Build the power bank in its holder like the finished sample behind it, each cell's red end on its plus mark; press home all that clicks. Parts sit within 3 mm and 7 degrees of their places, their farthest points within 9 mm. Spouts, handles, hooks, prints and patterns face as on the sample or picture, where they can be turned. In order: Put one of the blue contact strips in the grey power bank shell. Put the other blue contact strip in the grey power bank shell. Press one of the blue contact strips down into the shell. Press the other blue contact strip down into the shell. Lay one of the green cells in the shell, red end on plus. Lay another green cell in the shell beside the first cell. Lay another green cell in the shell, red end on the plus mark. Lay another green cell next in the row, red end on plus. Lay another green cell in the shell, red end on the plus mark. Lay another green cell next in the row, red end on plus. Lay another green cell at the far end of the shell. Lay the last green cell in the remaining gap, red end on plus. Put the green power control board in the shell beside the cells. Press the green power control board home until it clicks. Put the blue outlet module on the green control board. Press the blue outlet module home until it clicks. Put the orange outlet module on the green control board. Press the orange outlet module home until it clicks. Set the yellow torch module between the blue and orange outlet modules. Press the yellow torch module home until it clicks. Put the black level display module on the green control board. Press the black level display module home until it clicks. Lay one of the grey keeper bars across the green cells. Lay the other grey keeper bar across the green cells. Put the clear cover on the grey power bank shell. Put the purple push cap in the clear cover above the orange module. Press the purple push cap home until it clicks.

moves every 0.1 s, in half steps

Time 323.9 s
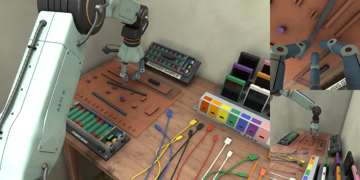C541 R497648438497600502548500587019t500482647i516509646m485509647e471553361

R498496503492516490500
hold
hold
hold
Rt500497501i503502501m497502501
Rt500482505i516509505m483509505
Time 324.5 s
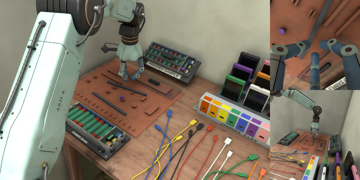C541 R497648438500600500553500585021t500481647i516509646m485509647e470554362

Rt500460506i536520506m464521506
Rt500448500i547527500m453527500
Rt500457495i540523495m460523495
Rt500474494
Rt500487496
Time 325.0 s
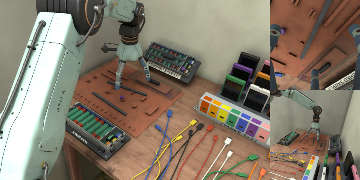C541 R497648438500600500553500585139t500422648i567539648m433539648e470554362

hold
hold
Rt500501500
Rt500514501i490494500m510495500
hold
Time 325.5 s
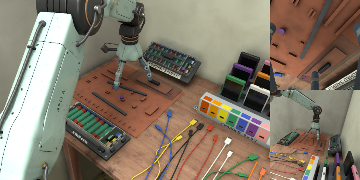C541 R497648438500600500552500585142t500418646i570540647m430540647e470554362

Rt500511499i491495499m509495499
Rt500506499i491495499m508495499
Rt500505500i490495500m509495500
Rt500505500i490494500m510494500
Rt500506500i489494500m510494500
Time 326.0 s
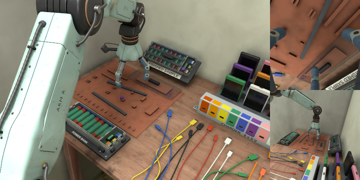C541 R497648438500600500552500585107t500435647i552530647m448530647e470554362

Rt500507500i490494500m510494500
Rt500508500i490494500m510494500
Rt500509500i490494496m510494497
Rt500509500i490494492m510494493
Rt500509500i488493487m510494489
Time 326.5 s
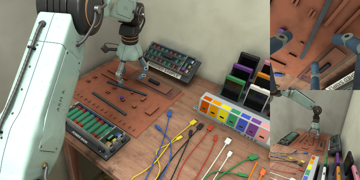C541 R497648438500600500552500585074t500448647i535520643m464521644e470554362

Rt500509499i490494490m511494489
Rt500512493i490495494m510494493
Rt500512489i491495498m509495496
Rt500512488i495497499m508495499
Rt500510492i495497499m505497499
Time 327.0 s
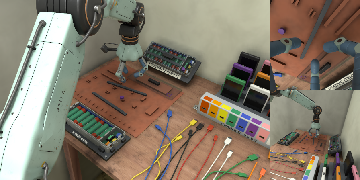C541 R497648438500600500552500585039t500466636i521512633m479512633e470554362

Rt500508496m503498500
Rt500506499i498499500
Rt500505500
Rt500505500
Ri499499499m502499499
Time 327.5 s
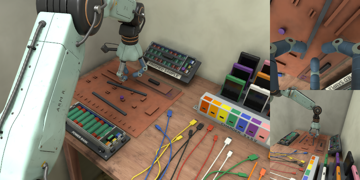C541 R497648438500600500552500585028t500477633i518511633m481511633e470554362

Rt500504499i496498498m504498498
Rt500501499i498499499m502499499
Rt500501500i501501501m499501500
Rt500499501m498501501
Ri502501501
R498506499
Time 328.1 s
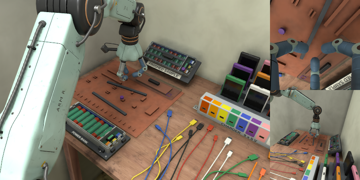C541 R497648438500600500552500585025t500479633i518511632m482510632e470554362

R498518499500496500500
R498532499500492500500
R497542501501488498500
R497546498500490500500
R498544499500494500500
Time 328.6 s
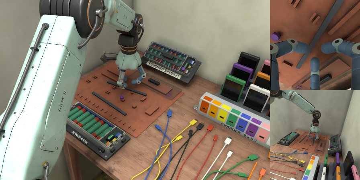C541 R496658438500600500546500589026t500479633i518511632m482510632e471556364

R500534500
R498524499
R500514500
hold
R500500500
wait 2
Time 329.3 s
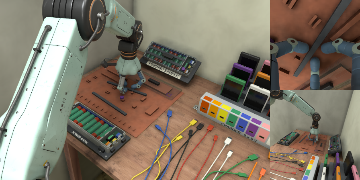C541 R496662438500600500545500589026t500479633i518511632m482510632e471558365

Rt500506500i496497500m504498500
hold
Ri496498500m504498500
Rt500504500i496498500m504497500
Rt500501500i496498500m504497500
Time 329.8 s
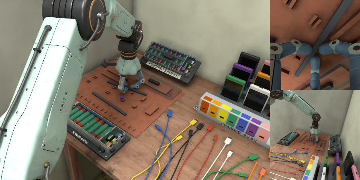C541 R496662438500600500545500589015t500485633i514508633m487508633e471558365

Rt500499500i496497500m504497500
Ri495497499m505497499
Ri495497499m505497499
Ri495497499m505497499
Ri495497499m505497499
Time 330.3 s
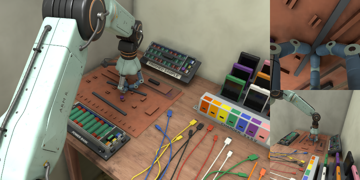C541 R496662438500600500545500589009t500483633i509505633m491506633e471558365

Ri495497499m505497499
Rt500502499i499499499m501499499
Rt500505498i497498497m503497497
Rt500506497i496497496m504497496
R500498500t500505497
R500492500m504496496
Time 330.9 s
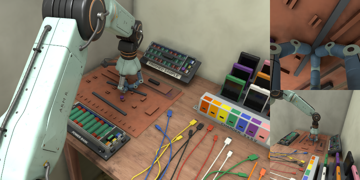C541 R496662438500600500545500589007t500484633i507505633m493505633e471558365

R500486500
R500484500
R500484500
R500484500
R500484500
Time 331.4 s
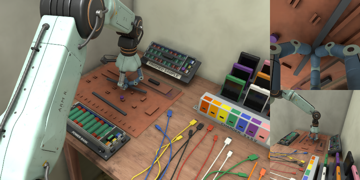C541 R496658438500600500545500589006t500484633i507505633m493505633e471556364

R500486500
R500490500
hold
hold
hold
R500492500i497495497
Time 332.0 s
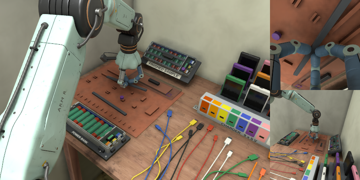C541 R496656438500600500545500589006t500484633i507505633m493505633e470556363

R500484500
R498478496
R495476490
R485480474502504497500
R475486456503506495500
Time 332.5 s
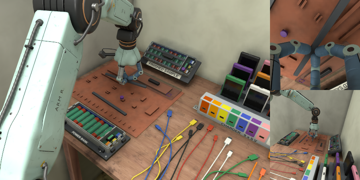C541 R495651435501600501547499589006t500483633i507505633m493505633e469551360

R468490442504506493500
R465496436504508493500
R462500432504510493500
R462502432504510493500
R461502431504508493500
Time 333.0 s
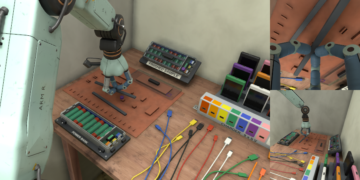C541 R485650418508600506553491584006t500483633i507505633m493505633e461537346

R462500432506508494500
R462500432506510494500m503496497
R462500432504510493500
R462500432504508493500
R464500437506508494500
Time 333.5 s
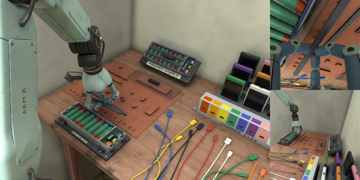C541 R475650399515598511559483579006t500483633i507505633m493505633e454528331

R469502443505508496500
R476502455502506497500
R481500467502504497500
R487500480
R493500489500502500500
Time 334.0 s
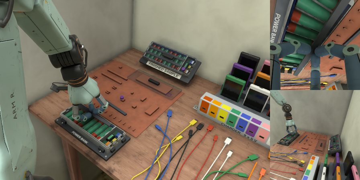C541 R470650388519597514562478575006t500483633i507505633m493505633e451524321

R499500497
hold
hold
R500508500501500498500
R500514500503500495500i498495497m502496498
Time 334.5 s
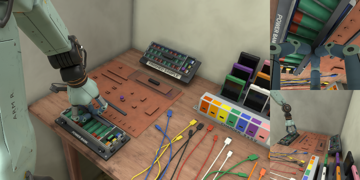C541 R469650387519597514562477575006t500483633i507505633m493505633e451524322

R498512499502498497500
R497504498
R498502499496498502500
R500502500491500506500i496497497m504497497
R501504503485502512500
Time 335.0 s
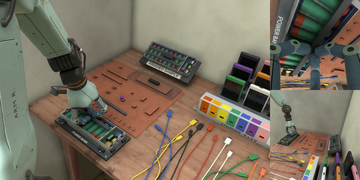C541 R469652387519597513561478576006t500483633i507505633m493505633e451525323

R501506503482502514500
R501504503485500512500
R502504501489500510500
R499502502
R499502502500502504500
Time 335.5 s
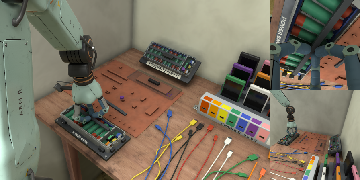C541 R469653387509600500564494577006t500483633i506505632m493505633e453527329

R499502502501502506500
R499502502
R498500503501500503500
hold
R499500502500500500500
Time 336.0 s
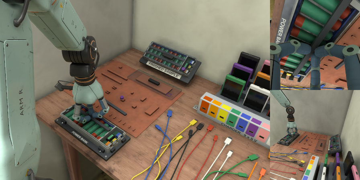C541 R469654387506600501564496577006t500483633i506505632m493505633e453527329

hold
hold
hold
R499502502502500501500
hold
R501502503500498500500
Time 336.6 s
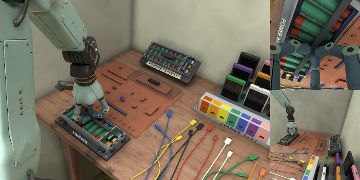C541 R469654387505600501564496577006t500483633i506505632m493505633e453527329

hold
R501504503500498500500
R501504503502498501500
hold
R501504503501498503500
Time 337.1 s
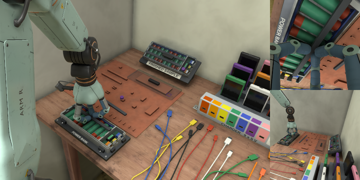C541 R469654388505600502563496578006t500483633i506505632m493505632e454527329

Rm504497497
R500504500502500501500
R500506500
R500506500502500501500
hold
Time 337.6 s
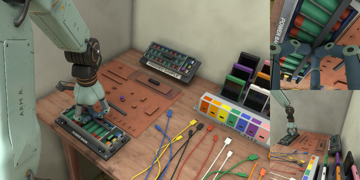C541 R469654388503600503562496578006t500483632i506505632m493505632e454527329

hold
R501504503
hold
R501504503
hold
R499502502500498500500
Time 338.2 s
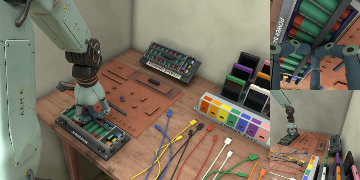C541 R469655388503600503562496578006t500483633i506505632m493505632e454527330

hold
R500502500
hold
hold
Rt500502499i499498499m502498499
R500500500t500500499i499500500m501500500
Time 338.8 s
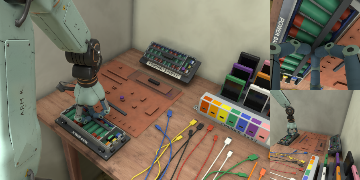C541 R469655388503600503562496579006t500483633i506505632m493505632e454527330

R498500499t500498500i502501500m498501500
R498496499t500496500i504502500m496502500
R501480503t500492500i511506500m490506500
R504466512500502500500t500495500i510505500
R516470536499504502500t500501500m493503500
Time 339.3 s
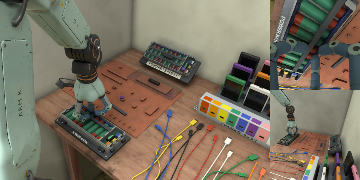C541 R469651389503600503562496578023t500476633i514509632m486509633e454526327

R528484562499504502500t500503500
R536496582498504503500i502500501
R538502587498506503500
R535508580499506502500
R528514565499504502500
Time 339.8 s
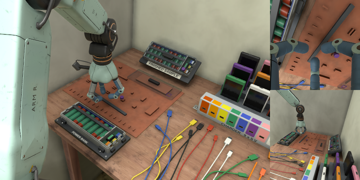C541 R478649409500600501566499575025t500479633i518510633m482510633e459534342

R518520539
R507522519500502500500
R501514506
R500506500
hold
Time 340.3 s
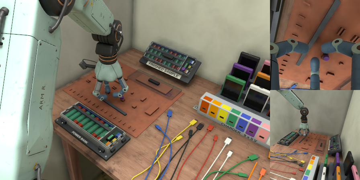C541 R480653415500600500567500574025t500479633i518510633m482510633e461539348

hold
R500510500
R498524499
R498534499
R500534500
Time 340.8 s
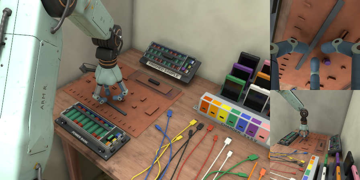C541 R480657415500600500567500574025t500479633i518510633m482510633e461540350

R502528501
R500518500
hold
R500502500
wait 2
Rt500505500i495497500m504498500
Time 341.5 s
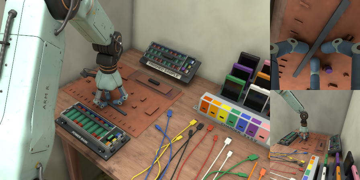C541 R480662415500600500567500574025t500479633i518510633m482510633e462542352

hold
Rt500505500i495497500m504498500
Rt500504500i495497500m504497500
Rt500504500i495497500m504497500
Rt500499500i495497499m504497500
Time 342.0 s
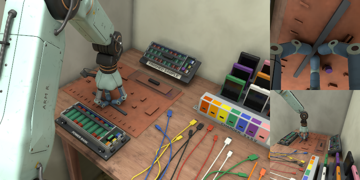C541 R480662415500600500567500574013t500485633i512507634m487507633e462542352

Ri499499499m505497499
Rm506497499
Rm505497499
Rm505497499
Rm505496499
Rt500503498i497498498m503497497
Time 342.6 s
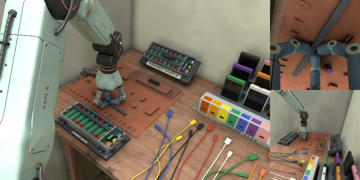C541 R480662415500600500567500574010t500483633i511506633m493505634e462542352

Rt500505497i495497496m504497495
R500496500
R500488500t500505498i497498498m504496496
R500484500
R500484500
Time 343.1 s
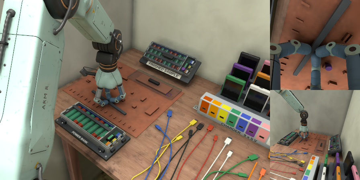C541 R480660415500600500567500574006t500484633i508506631m494505632e462541351

R500484500
R500484500
R500484500
R500486500
hold
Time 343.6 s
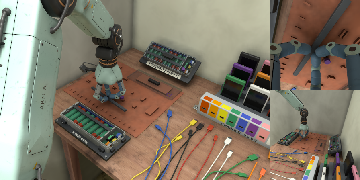C541 R480656415500600500567500574006t500484633i508506631m494506632e461539349

Rt500505497i499497499m502496498
hold
hold
R500492500
R500484500
